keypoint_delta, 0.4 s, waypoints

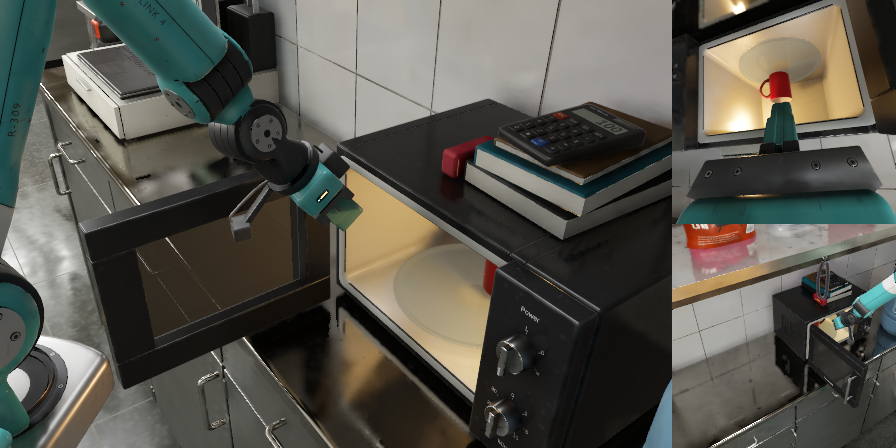R 13 435 702, 58 76 30, -46 1 89, 0. Camera 682, 0 54 84, 100 0 0

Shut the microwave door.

R415419536467526484466526484
